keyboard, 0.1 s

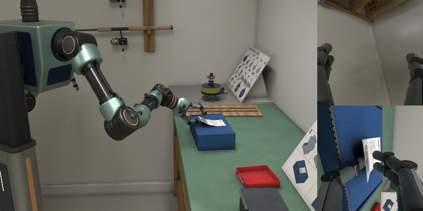R 179 561 1512, 81 54 22, 54 -84 3, 10, tips 0 -14 145, 12 12 147, -12 13 146. L -423 466 1916, 43 80 42, -26 55 -79, 126, tips 0 75 145, 12 -74 146, -12 -74 146. Base. Camera 664, -1 31 95, 100 2 0

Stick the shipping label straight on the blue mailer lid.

R> z53 thumb 0 -13 -1 index 0 8 0 middle 0 8 0
